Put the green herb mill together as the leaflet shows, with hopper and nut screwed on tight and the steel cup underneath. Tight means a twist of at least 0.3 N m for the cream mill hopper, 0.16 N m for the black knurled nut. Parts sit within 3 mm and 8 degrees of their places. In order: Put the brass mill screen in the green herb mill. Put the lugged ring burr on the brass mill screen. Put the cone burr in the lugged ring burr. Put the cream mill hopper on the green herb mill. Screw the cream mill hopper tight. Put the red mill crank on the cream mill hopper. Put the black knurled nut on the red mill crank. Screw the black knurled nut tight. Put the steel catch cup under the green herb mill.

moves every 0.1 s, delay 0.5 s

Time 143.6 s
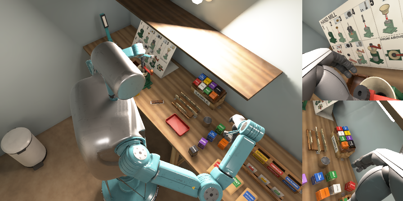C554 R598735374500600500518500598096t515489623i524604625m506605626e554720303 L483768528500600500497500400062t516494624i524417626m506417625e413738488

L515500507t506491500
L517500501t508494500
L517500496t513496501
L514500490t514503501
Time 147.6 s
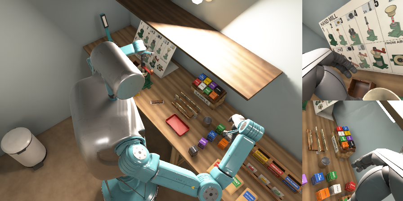C554 R598735375500600500518500598096t515489623i524604625m506605626e554720303 L487768535500600500497500400046t510478623i524417626m506417625e417736492

L488501494t496502500
L486500499t495498500
L486500504t495496500
L489500509t495496500
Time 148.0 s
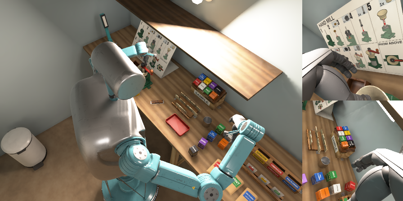C554 R598735374500600500518500598096t515489623i524604625m506605626e554720303 L489768529500600500497500400058t521489625i524417626m506417625e417737491

L493500512t495494500
L499500514500500500500t497493500
L505500514t500493500
L511499510t502494500
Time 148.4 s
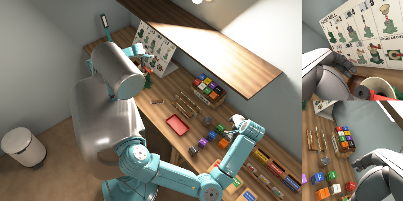C554 R598735374500600500518500598096t515489623i524604625m506605626e554720303 L483769528500600500497500400062t518494625i524417626m506417625e413738488

L514499506t505494500e511494510
L517500501t508495500
L517500496t511499500
L514500490t512505501
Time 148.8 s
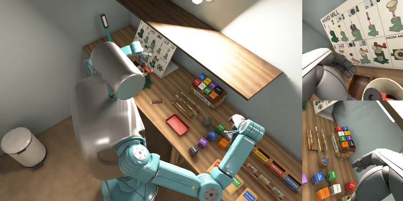C554 R598735375500600500518500598096t515489623i524604625m506605626e554720303 L482769533500600499497499400060t510491624i524417626m506417625e412737488

L509500486t510510501
L502501485t506512501
L495501487t502511501
L490500491t499507501
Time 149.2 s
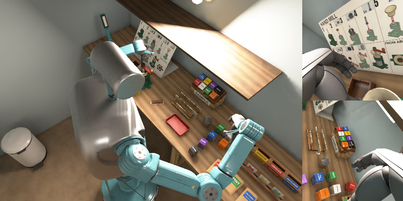C554 R598735375500600500518500598096t515489623i524604625m506605626e554719303 L487768535500600500497500400047t510479623i524417626m506417625e417735492

L488501493t495502500
L492500491t495499500
L497500488t494497500
L500500488t497498500
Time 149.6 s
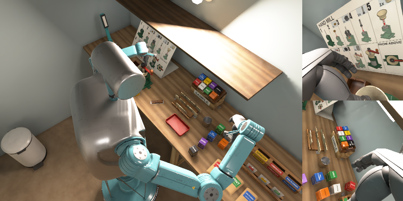C554 R598735374500600500518500598096t515489623i524604625m506605626e554720303 L489768529500600500497500400058t521489624i524417626m506417625e417736491

L500500491t499499500
L500500495
hold
hold
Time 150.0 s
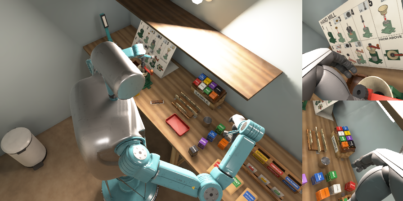C554 R598735374500600500518500598096t515489623i524604625m506605626e554719303 L485768525500600500497500400059t516491624i524417626m506417625e414738488

L500500500
L500500501
L500500505
L500500509
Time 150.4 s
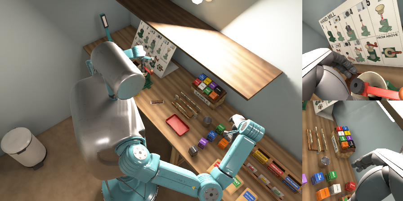C554 R598735375500600500518500598096t515489623i524604625m506605626e554719303 L485769522500600500497500400058t515490624i524417626m506417625e414738488

L500499511
L499499511e499495504
L495500509
L490501507t500499500
L489500509t500496500
L493500512t500495500
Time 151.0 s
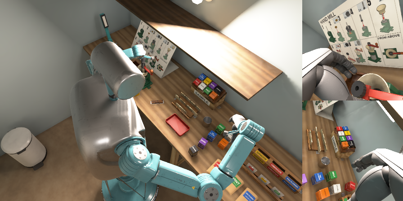C554 R598735375500600500518500598096t515489623i524604625m506605626e554719303 L485768526500600499497499400058t515490624i524417626m506417625e414738488

L499500514t500494500
L505500513t501493500
L510500510t503492500
L514500506t506492500
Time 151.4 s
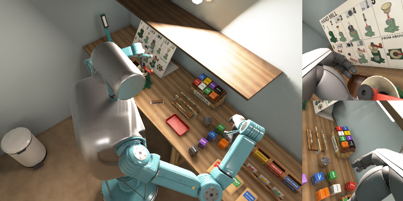C554 R598735374500600500518500598096t515489623i524604625m506605626e554720303 L482768529500600499497499400062t515494624i524417626m506417625e411737488

L517499501t508495500
L518499497t513496501
L516499491
L510500486t514507502
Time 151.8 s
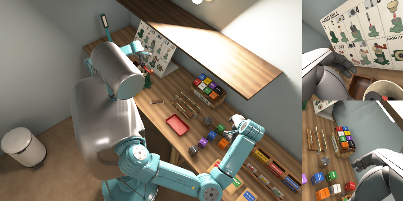C554 R598735375500600500518500598096t515489623i524604625m506605626e554720303 L483769534500600499497499400059t509490624i524417626m506417625e413736489

L501501484t508510501
L495500487t503509500
L491500491t496505500e490499495
L488501495t493502500
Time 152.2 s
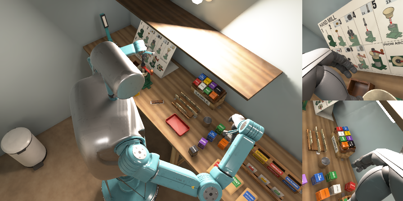C554 R598735375500600500518500598096t515489623i524604625m506605626e554720303 L489768534500600500497500400047t515479623i524417626m506417625e418735492

L486500499t493500500
L485500504t493498500
L488500509t493497500
L493500513t494495500
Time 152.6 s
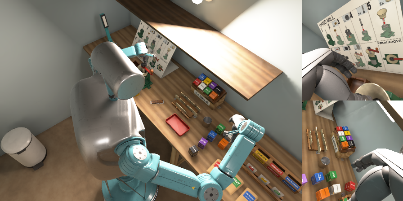C554 R598735375500600500518500598096t515489623i524604625m506605626e554719303 L487768528500600500497500400058t522490624i524417626m506417625e416736490

L499500514t497494499
L505500512
L510500509t502496500
L514500505t504498500
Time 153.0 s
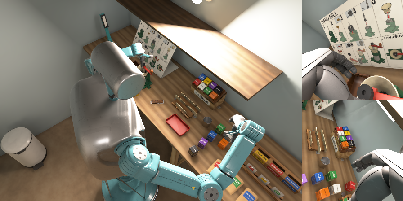C554 R598735374500600500518500598096t515489623i524604625m506605626e554719303 L482768529500600499497499400061t515493624i524417626m506417625e411736488

L516500501t507498501
L517500496t511500501
L515500490t513503502
L510500486t514510502e505500503
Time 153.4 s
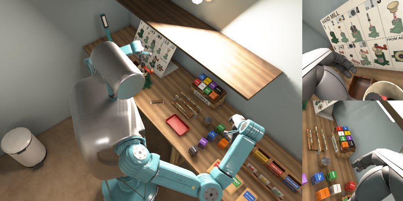C554 R598735375500600500518500598096t515489623i524604625m506605626e554719303 L483768534500600499497499400057t508488623i524417626m506417625e413735490

L502501484t511514502
L495501485t506516501
L489501490t502510500
L488500493t496501500
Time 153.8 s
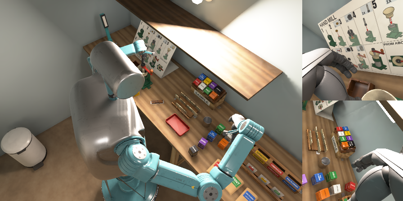C554 R598735375500600500518500598096t515489623i524604625m506605626e554719303 L488768534500600500497500400046t511478623i524417626m506417625e417735492

L492500491t494497500
L497500488t494496500
L499500488
L500500490
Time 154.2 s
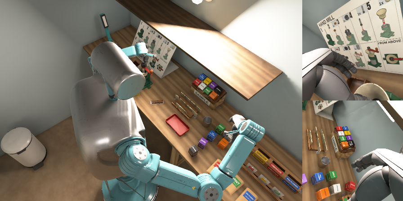C554 R598735374500600500518500598096t515489623i524604625m506605626e554719303 L487768528500600500497500400061t522493625i524417626m506417625e416736491

hold
hold
hold
L500501500500501500500t500496500i500505500m500505500
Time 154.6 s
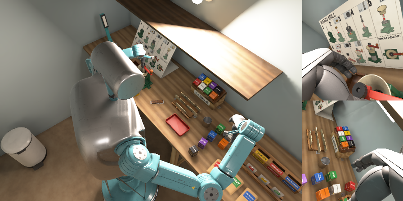C554 R598735374500600500518500598096t515489623i524604625m506605626e554720303 L485768524500600500497500400058t515490625i524417626m506417625e413737489

L500500500500502500500
L500500500500503500500t500496500m500505500
L500500500500503500500t500496500i500505500m500505500
L500500500500503500500t500496500i500505500m500505500
L500500500500503500500t500496500i500506500m500505500
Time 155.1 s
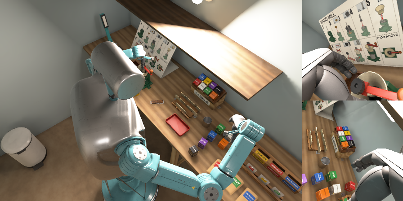C554 R598735375500600500518500598096t515489623i524604625m506605626e554720303 L485768522500600500497500400056t515489625i524418626m506418625e413737489

L500500500500503500500t500495500i500506500m500505500
L500500500500503500500t500495500i500506500m500505500
L500500500500503500500t500495500i500506500m500505500
L500500500500503500500t500495500i500507500m500505500
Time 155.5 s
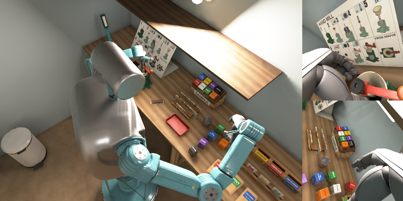C554 R598735374500600500518500598096t515489623i524604625m506605626e554720303 L485768522500600500493500400045t515484625i524424626m506425625e412737488

L500500500500503500500t500494500i500507500m500505500
L500500499500503500500t500494499i500507499m500505500
L500500499500503500500t500494499i500501499m500505500
L500500499500503500500t500494499i499505499m500502499
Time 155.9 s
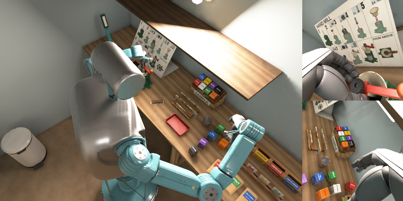C554 R598735374500600500518500598096t515489623i524604625m506605626e554720303 L485768522500600500488500401032t515479625i524432626m506431625e411736488

L500500500500505500500t501483495i498512496m500508496
L500500500500508500500t502477493i497515496m500511495
L500500500500515500500e487494496
L500500500500521499500t501478493
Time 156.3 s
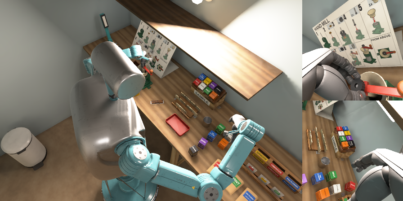C554 R598735375500600500518500598096t515489623i524604625m506605626e554720303 L485768523500600500484500401023t516474625i525436626m506436626e410736487

L500500499500524500500i498514495
L500500499500525500500
L500500500500525500500t502475491i498516494m499511495
L499500500500524500500t502471489i497516494m499513494
